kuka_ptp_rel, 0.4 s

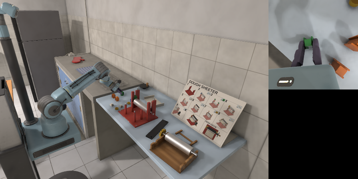R joints -10 67 42 81 -127 96 -77, 675 217 34, 54 -55 -64, -72 -70 0, 21. Torso joints 515. Base. Camera -29 -1004 752, 51 74 -44, 82 -57 1

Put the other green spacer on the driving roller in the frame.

PTP_REL {A1 0.15, A2 -2.44, A3 0.10, A4 0.56, A5 1.69, A6 0.13, A7 -1.47}
GRIP(0.0)
